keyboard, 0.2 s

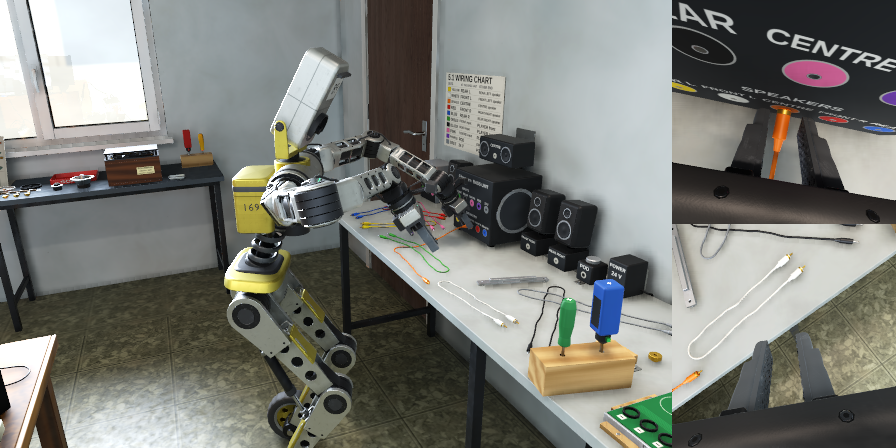R 225 487 1229, 57 82 -5, -8 0 -100, 23. L 450 638 1799, 54 82 18, 33 0 -94, 26. Base. Camera 698, -1 33 95, 100 4 0

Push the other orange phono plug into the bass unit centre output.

L> a1 w1
